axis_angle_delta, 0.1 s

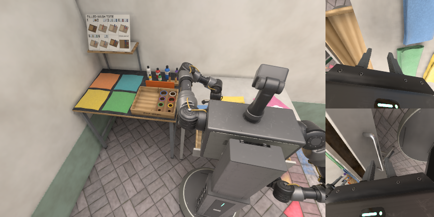R 102 -171 735, 58 32 -75, -78 -5 -63, 28. L 430 80 855, -4 -12 -99, 95 -31 0, 46. Base. Camera -435 239 1855, 64 20 -74, 23 -97 -6

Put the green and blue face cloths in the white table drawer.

right position: 0.4 -1.7 1.7; rotation: 0.88 0.47 0.00 0.7; gripper: 3.1
left position: 0.1 0.0 0.0
base: 0.0 0.0 0.0
